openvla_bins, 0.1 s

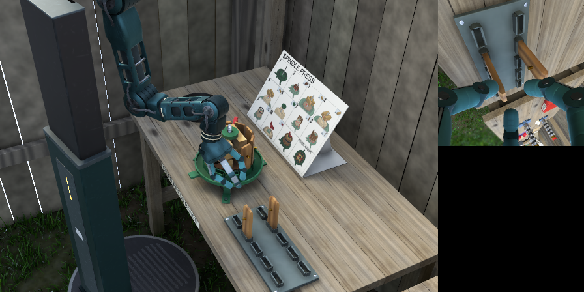R 51 106 1656, 52 82 25, 80 -36 -48, 35, tips 0 -25 153, 22 13 152, -22 13 152. Base. Camera 1302, 1 -78 -63

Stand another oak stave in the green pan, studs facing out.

134 137 121 131 98 125 58 128 128 128 128 128 128 128 128 128 128 128 128
